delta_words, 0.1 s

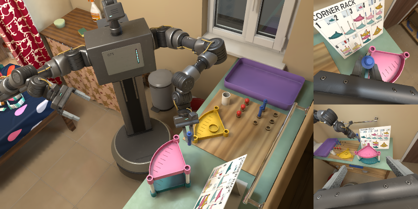R -423 914 818, 82 53 -20, -24 0 -97, 110. L 45 1135 771, 11 80 -59, -98 0 -19, 18. Base. Camera 1444, -7 75 66, 100 10 0

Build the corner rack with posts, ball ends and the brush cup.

R right 0 L left 48 up 7 near 32 cw 5 close 17
